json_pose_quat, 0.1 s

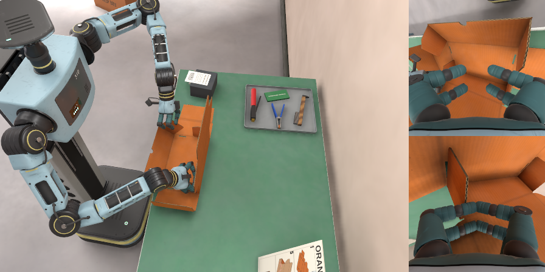R 541 -92 90, 47 52 -71, -29 85 43, 0, tips 19 -6 105, 19 4 107, -19 4 107, -19 -6 106. L 406 85 138, 12 -44 -89, 6 90 -44, 30, tips 19 23 109, 19 -23 109, -19 -23 109, -19 23 109. Base. Camera 688 -662 1220, -10 56 -82, 98 18 0
{"right": {"position": [0.541, -0.092, 0.090], "rotation": [0.277, -0.082, 0.922, 0.257], "gripper": 0.000, "thumb": [0.019, -0.006, 0.105], "index": [0.019, 0.004, 0.107], "middle": [-0.019, 0.004, 0.107], "ring": [-0.019, -0.006, 0.106]}, "left": {"position": [0.406, 0.085, 0.138], "rotation": [0.068, 0.016, 0.972, -0.226], "gripper": 0.030, "thumb": [0.019, 0.023, 0.109], "index": [0.019, -0.023, 0.109], "middle": [-0.019, -0.023, 0.109], "ring": [-0.019, 0.023, 0.109]}, "base": [0.000, 0.000, 0.000]}

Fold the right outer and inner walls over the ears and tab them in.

{"right": {"position": [0.541, -0.091, 0.088], "rotation": [0.277, -0.081, 0.922, 0.258], "thumb": [0.019, 0.001, 0.101], "index": [0.019, -0.008, 0.097], "middle": [-0.019, -0.009, 0.096], "ring": [-0.019, 0.005, 0.098]}, "left": {"position": [0.393, 0.107, 0.118], "rotation": [0.083, 0.022, 0.955, -0.285], "ring": [-0.019, 0.024, 0.109]}}
